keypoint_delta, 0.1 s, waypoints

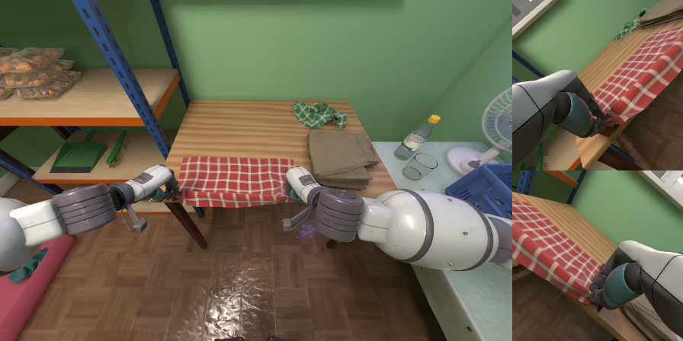R 119 525 322, 0 97 26, -20 -25 95, 0, tips 21 45 154, 31 61 155, 11 63 155. L -283 525 326, -1 97 26, -34 24 -91, 0, tips 21 -46 154, 29 -64 155, 4 -59 154. Base. Head 0 52. Camera 1384, 0 78 62, 100 0 0

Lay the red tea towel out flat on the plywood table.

R499519496502498503502498503t505539483i497477488m496486492 L500519495498500501501497509t505459481i500525488m503511493 B500500500 E496499
